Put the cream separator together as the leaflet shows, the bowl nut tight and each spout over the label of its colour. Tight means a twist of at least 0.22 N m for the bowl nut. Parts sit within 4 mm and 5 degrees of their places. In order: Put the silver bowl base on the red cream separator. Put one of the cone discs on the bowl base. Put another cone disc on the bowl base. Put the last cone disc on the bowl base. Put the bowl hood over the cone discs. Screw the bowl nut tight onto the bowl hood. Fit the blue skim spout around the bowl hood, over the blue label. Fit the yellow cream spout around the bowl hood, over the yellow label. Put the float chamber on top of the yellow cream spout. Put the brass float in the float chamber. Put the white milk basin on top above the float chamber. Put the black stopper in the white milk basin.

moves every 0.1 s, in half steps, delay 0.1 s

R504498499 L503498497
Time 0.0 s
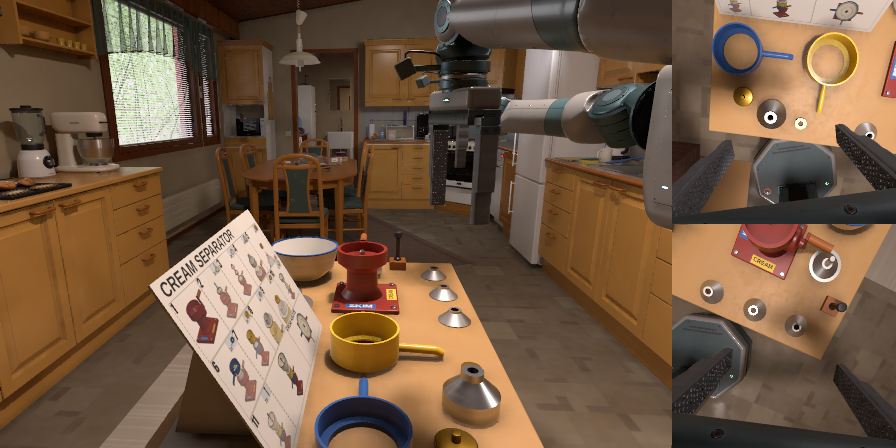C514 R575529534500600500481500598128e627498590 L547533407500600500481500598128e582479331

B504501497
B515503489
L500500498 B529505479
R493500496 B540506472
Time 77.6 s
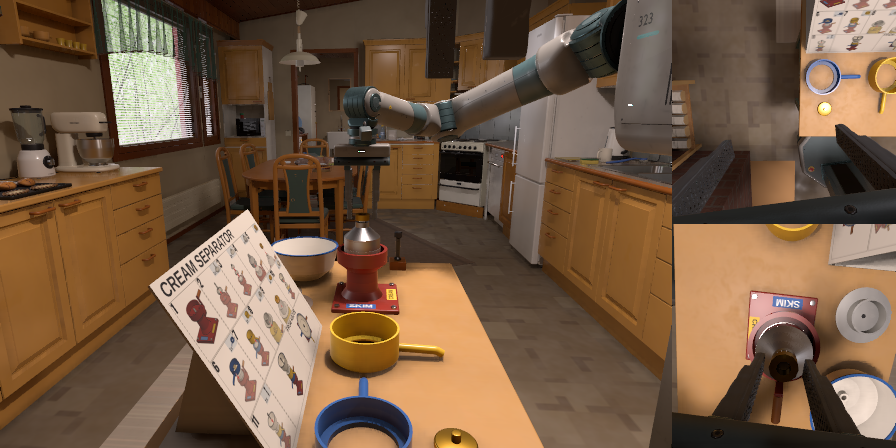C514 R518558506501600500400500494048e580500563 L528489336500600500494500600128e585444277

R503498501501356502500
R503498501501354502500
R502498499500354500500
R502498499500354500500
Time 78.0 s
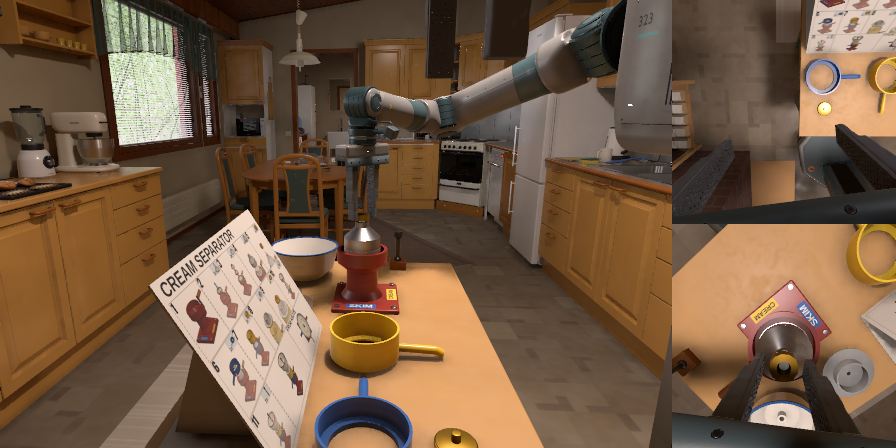C514 R518558506500600500435500424048e579497564 L528489336500600500494500600128e585444277

R502498499500354500500
R503498501500354500500
R503498501500356500500
R503498501500356500500
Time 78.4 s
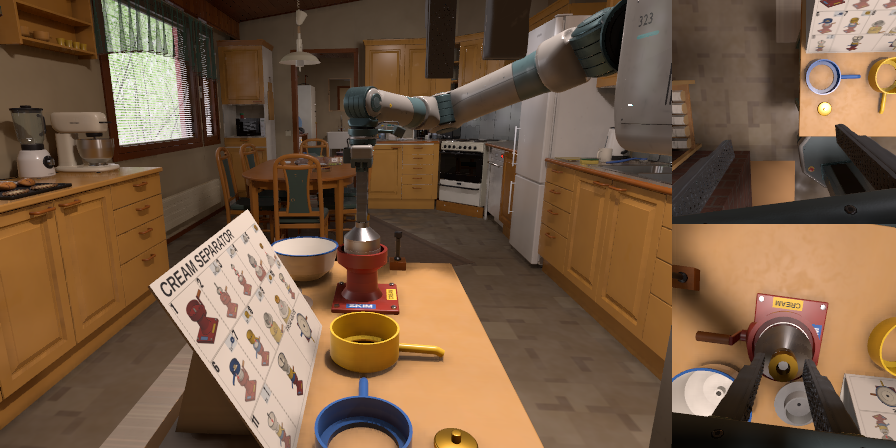C514 R518558505500600500500500400048e579495565 L528489336500600500494500600128e585444277

R502498499500354500500e495480504
R502498499498354501500
R502498499498354501500
R502498499500354500500
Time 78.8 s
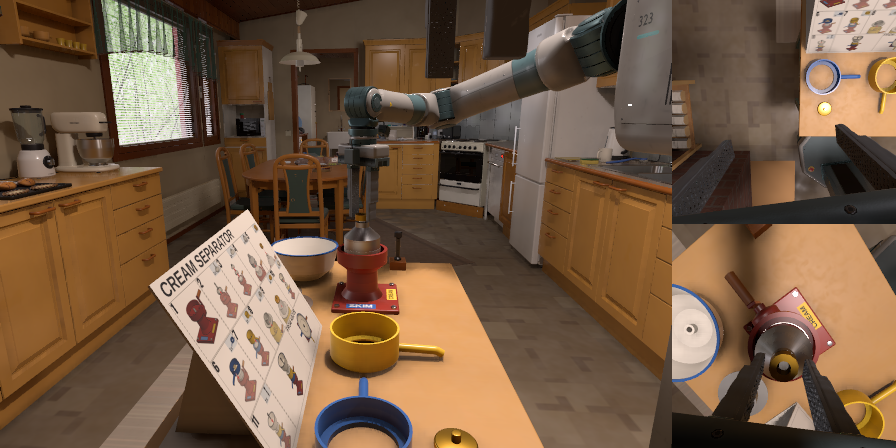C514 R518558506500600500578500438048e579492566 L528489336500600500494500600128e585444277

R502498499500354500500
R502498499500356500500
R503498501500356500500
R503498501500356500500
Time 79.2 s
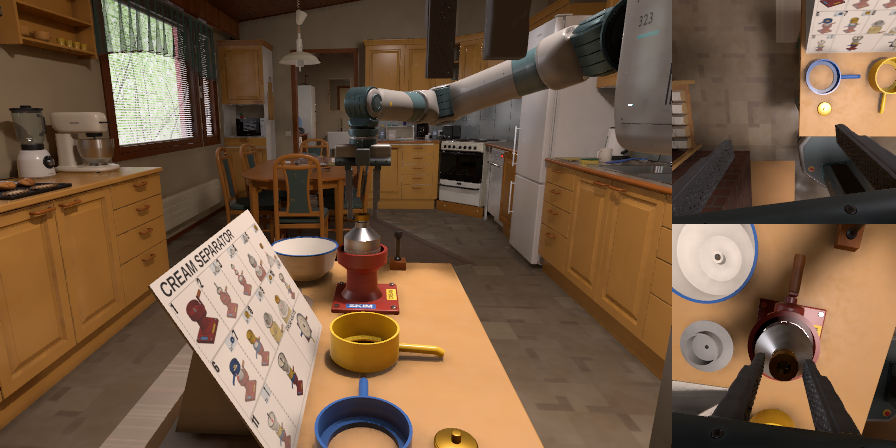C514 R518558505500600500599500514048e578490566 L528489336500600500494500600128e585444277

R503498501500354500500
R502498499500354500500
R502498499500354500500
R502498499500354500500
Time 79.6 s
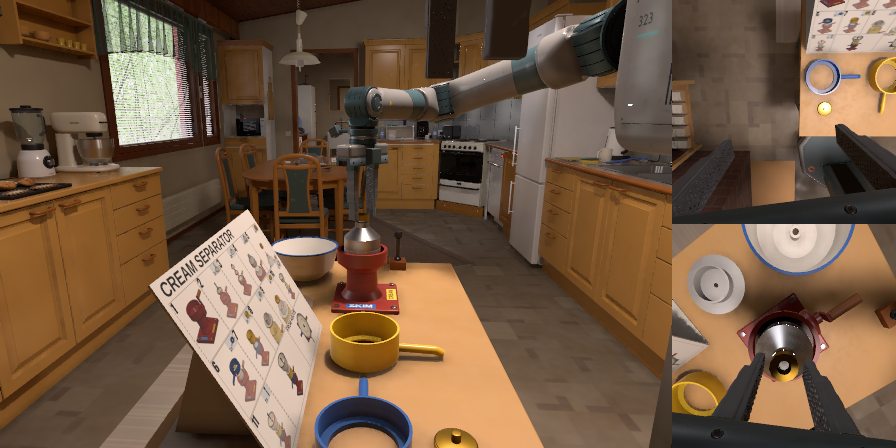C514 R518558506500600500567500574048e578488567 L528489336500600500494500600128e585444277

R502498499500362500500e494484500
R503498501500400500500
R503498501500442500500
hold
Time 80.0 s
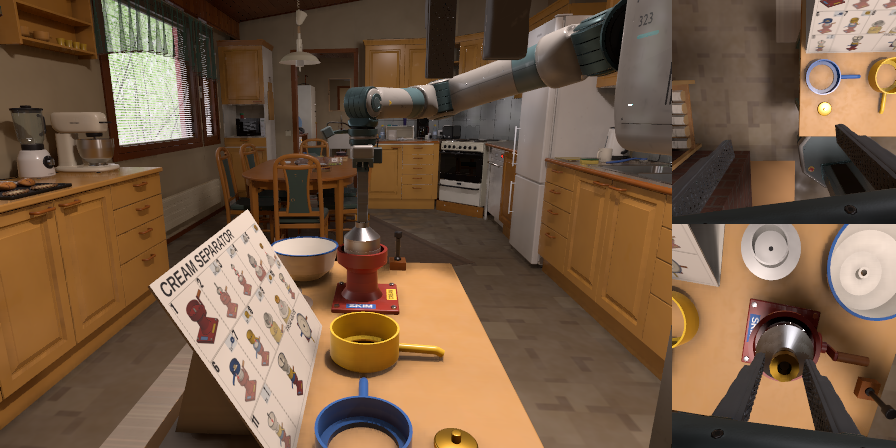C514 R518558506500600500494500600048e577486567 L528489336500600500494500600128e585444277

hold
hold
hold
R502498499501500502460
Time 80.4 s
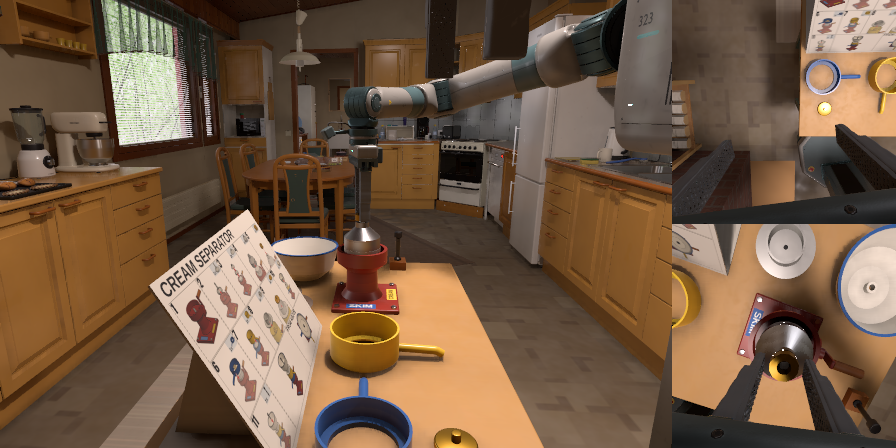C514 R518558506500600500488500599048e577486567 L528489336500600500494500600128e585444277

R502498499501500502460
R502498499500500500460
R502498499500500500490
R502498499500508500490
R502498499500546500490
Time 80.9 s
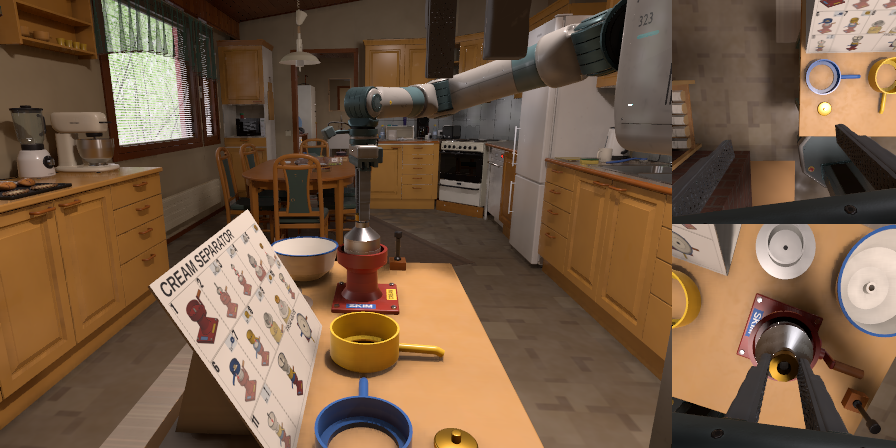C514 R518558506500600500488500599034e577486567 L528489336500600500494500600128e585444277

R502498499500588500500
R502498499500622500500
R502498499500638500500
R502498499500644500500
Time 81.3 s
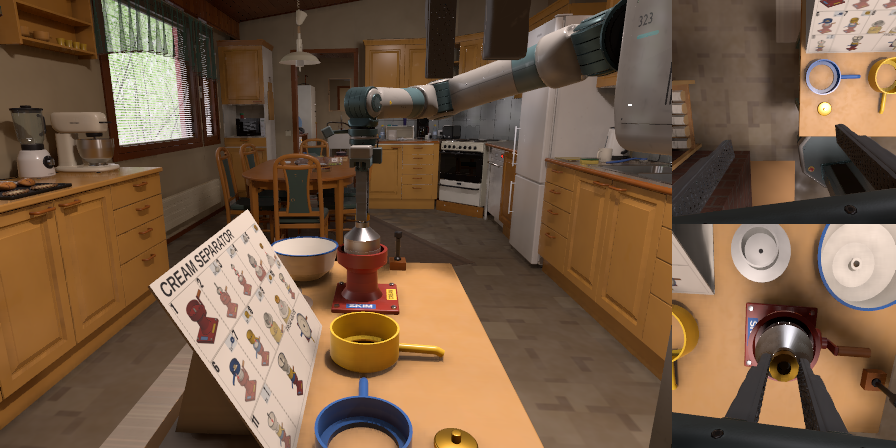C514 R518558506500600500525500597034e578487567 L528489336500600500494500600128e585444277

R502498499500644500500
R502498499500646500500
R502498499500646500500
R502498499500646500500
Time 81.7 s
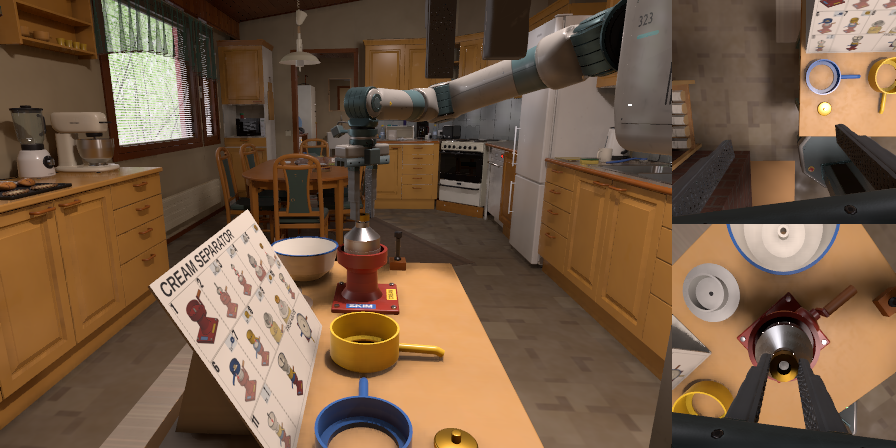C514 R518558506500600500587500550034e578489566 L528489336500600500494500600128e585444277

R502498499500646500500e499510496
R502498499500646500500
R502498499500646500500
R502498499500646500500
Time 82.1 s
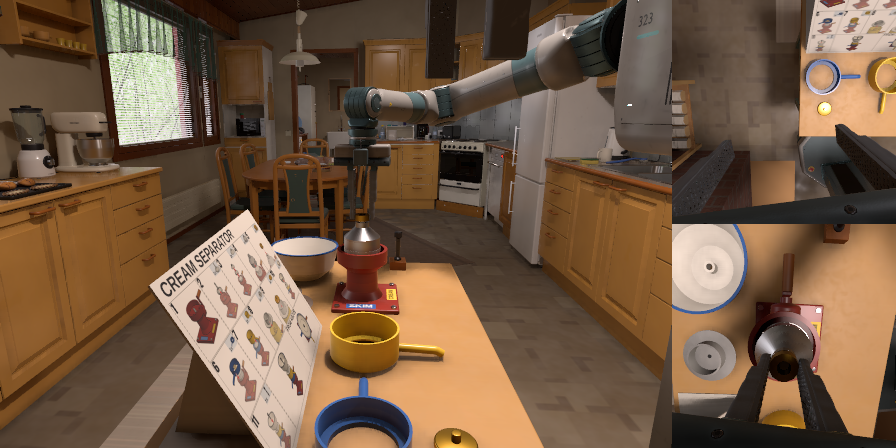C514 R518558506500600500593500462034e578491566 L528489336500600500494500600128e585444277

R504498499500646500500
R504498499500646500500
R504498499500646500500
R504498499498646501500
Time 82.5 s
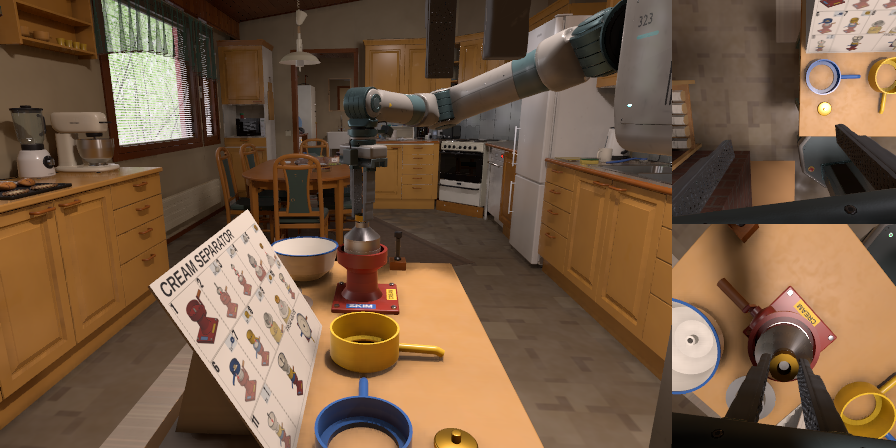C514 R518558506500600500546500411034e579493565 L528489336500600500494500600128e585444277

R504498499498646501500
R502498499500646500500
R502498499500640500500
R502498499500616500500
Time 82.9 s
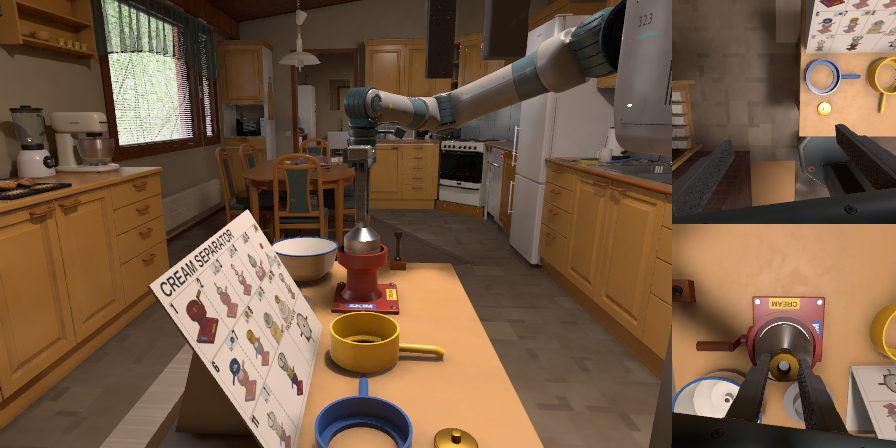C514 R518558506500600500468500405034e579496565 L528489336500600500494500600128e585444277

R502498499500586500500e499506496
R502498499500564500500
R502498499500554500500
R502498499500550500500
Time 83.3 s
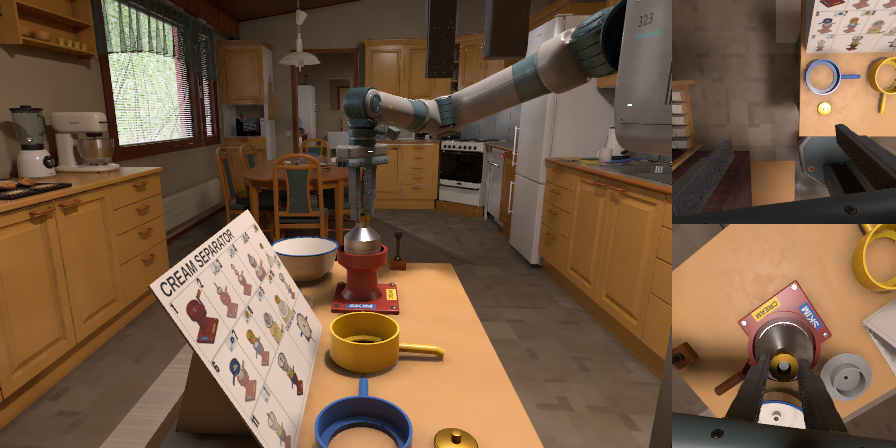C514 R518558506500600500420500440034e579498564 L528489336500600500494500600128e585444277

R502498499500554500500
R502498499500578500500
R502498499500606500500
R504498499501630502500
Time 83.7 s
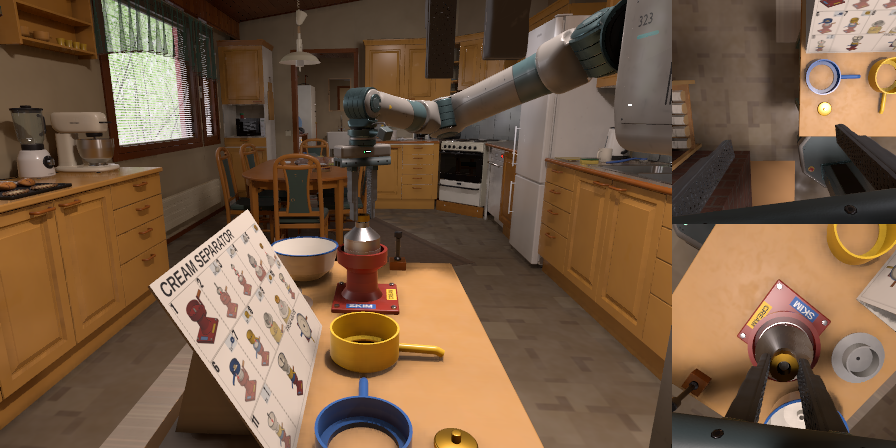C514 R518558506500600500407500464034e580499564 L528489336500600500494500600128e585444277

R502498499501632502500
R502498499500600500500
R502498499500558500514
hold
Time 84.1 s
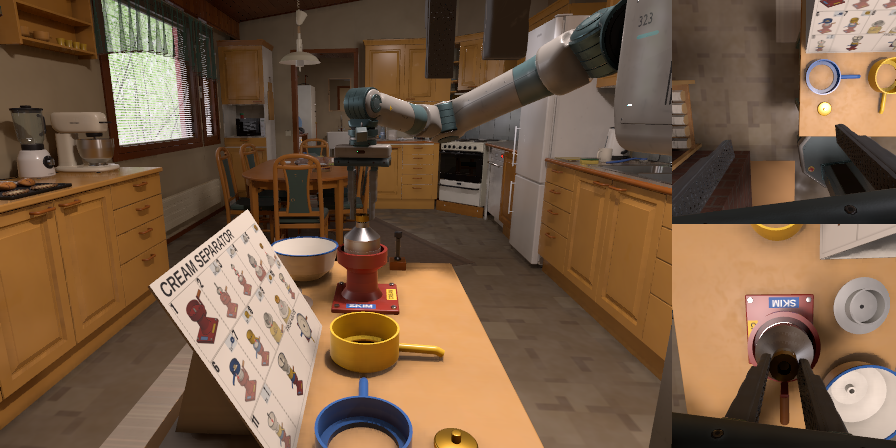C514 R518558506500600500406500534034e580503562 L528489336500600500494500600128e585444277

hold
hold
hold
hold
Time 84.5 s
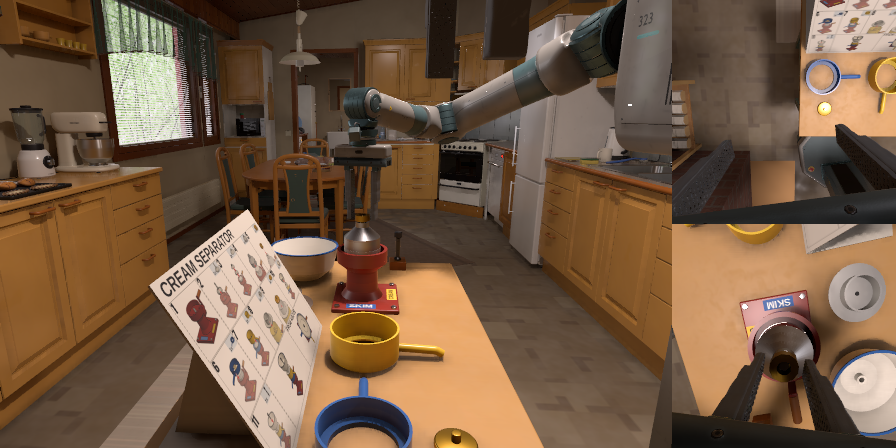C514 R518558506500600500408500540048e580503562 L528489336500600500494500600128e585444277

R502498499500492500500
R502498499500454500500
R502498499500412500500
R503498501500378500500
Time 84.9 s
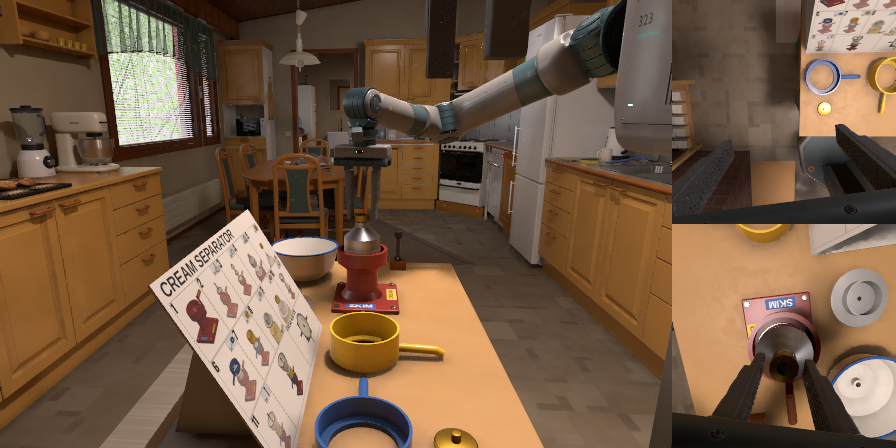C514 R518558505500600500402500521048e580502563 L528489336500600500494500600128e585444277

R503496501500364500500
R503498501498358501500
R503498501498356501500
R502498499500354500500
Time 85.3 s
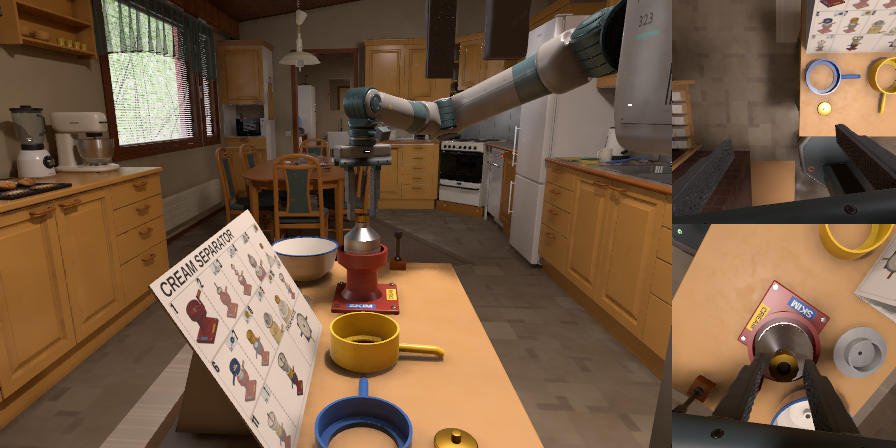C514 R518558506500600500415500448048e580499564 L528489336500600500494500600128e585444277

R502498499500354500500
R502498499500354500500
R502498499500354500500
R502498499498354501500e496478506
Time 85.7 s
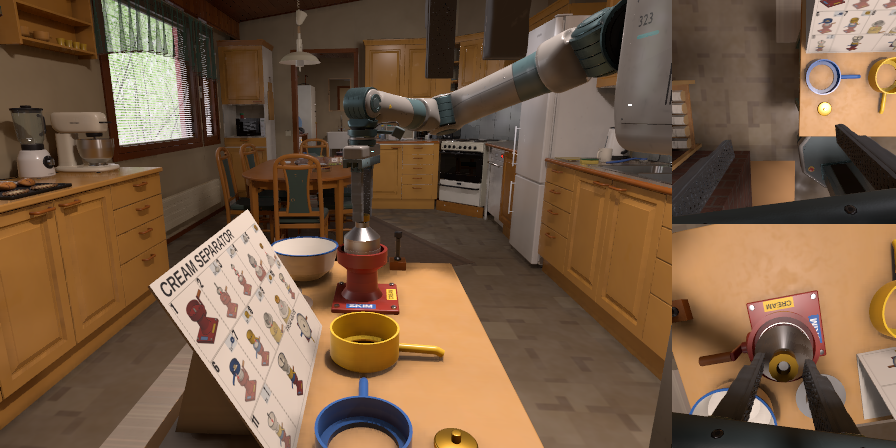C514 R518558506500600500469500405048e579497564 L528489336500600500494500600128e585444277

R502496499498356501500
R503498501500356500500
R503498501500354500500
R502498499500354500500
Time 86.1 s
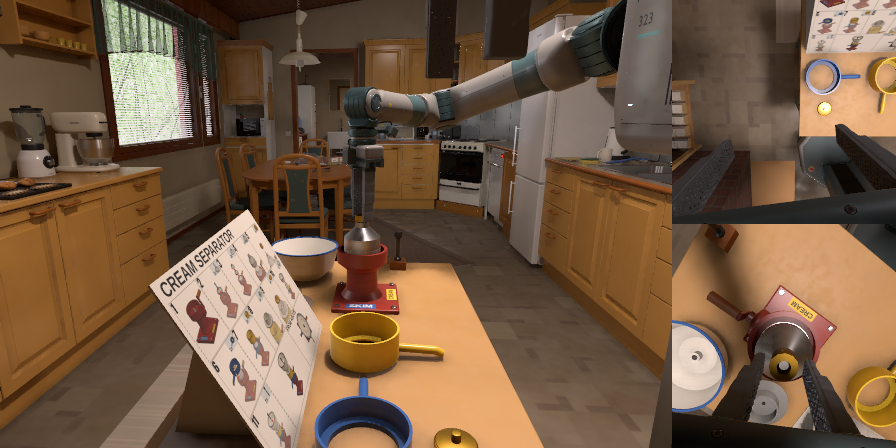C514 R518558506500600500556500417048e579493565 L528489336500600500494500600128e585444277

R502498499500354500500
R502498499500354500500
R502498499500354500500
R503498501500356500500
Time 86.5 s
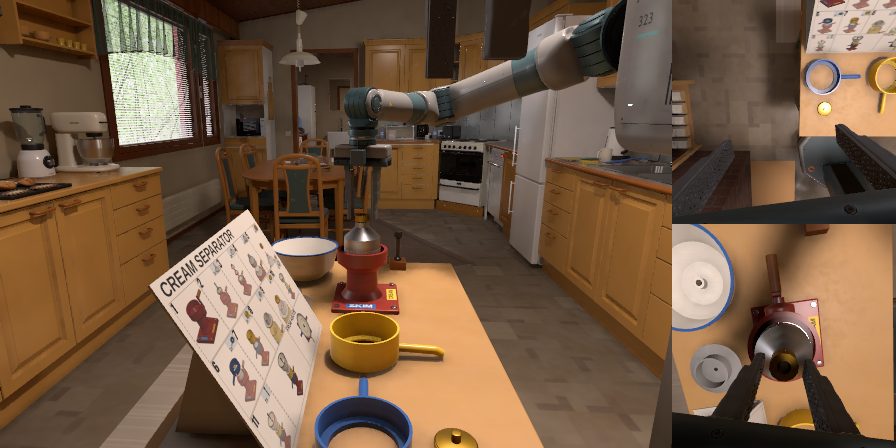C514 R518558506500600500596500473048e578491566 L528489336500600500494500600128e585444277

R503498501500356500500
R503498501500356500500
R502498499500354500500
R502498499500354500500
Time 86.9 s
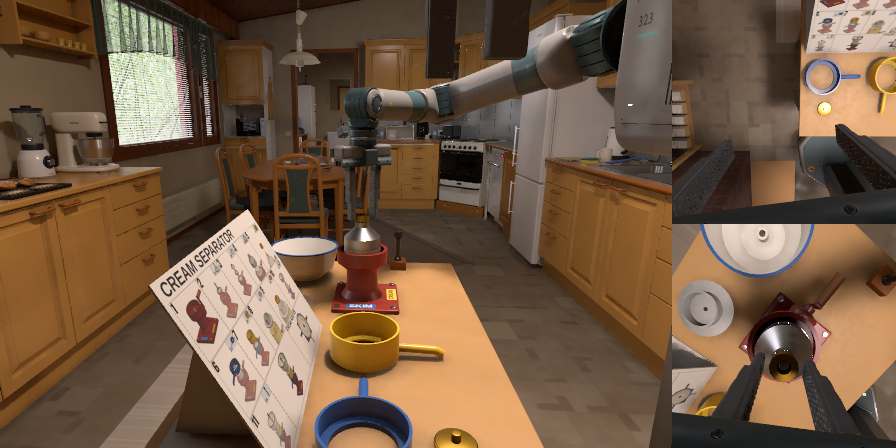C514 R518558506500600500586500551048e578489566 L528489336500600500494500600128e585444277

R502498499500354500500
R503498501500354500500e494482500
R503498501500362500500
R502498499500400500500
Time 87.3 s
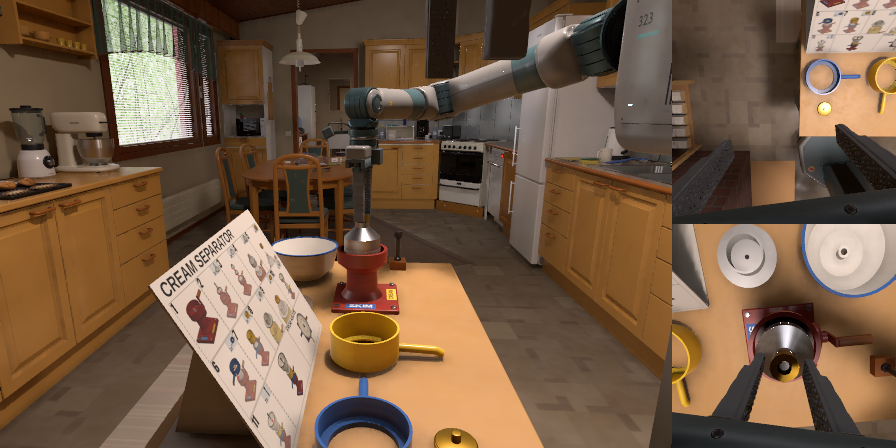C514 R518558506500600500514500599048e578486567 L528489336500600500494500600128e585444277

R502498499500442500500
hold
hold
hold
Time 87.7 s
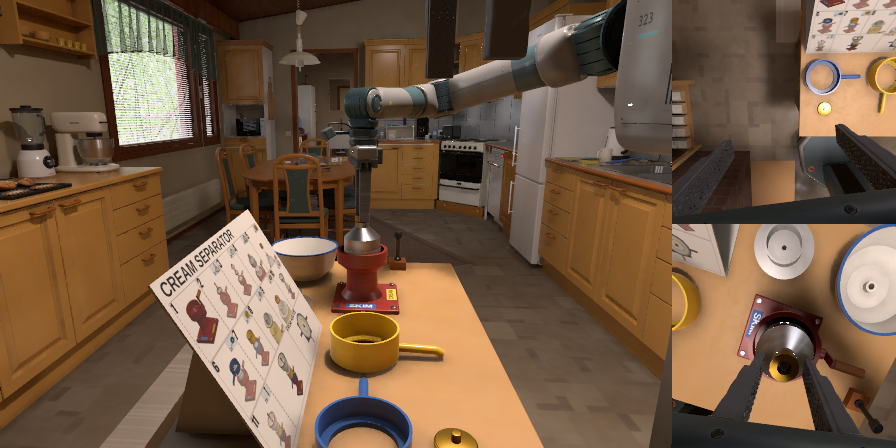C514 R518558506500600500489500599048e577486567 L528489336500600500494500600128e585444277

hold
R502498499500500500460
R502498499500500500460
R502498499500500500465
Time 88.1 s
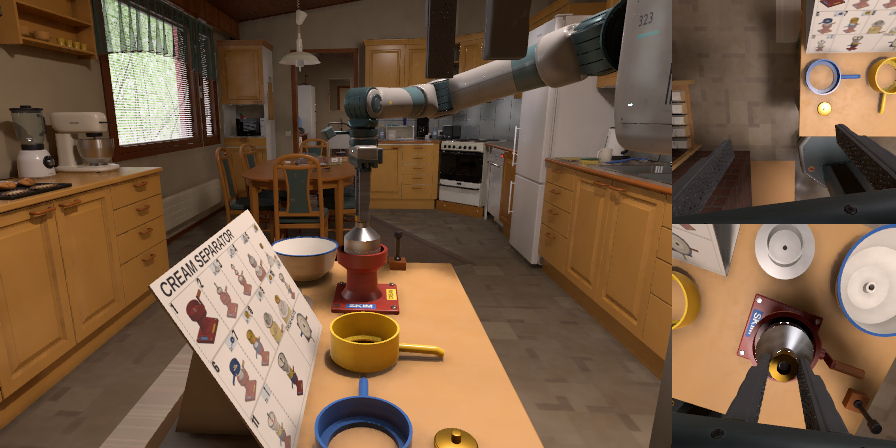C514 R518558506500600500488500599034e577486567 L528489336500600500494500600128e585444277

hold
R502498499500508500500
R502498499500546500500
R502498499500588500500
R502498499500622500500
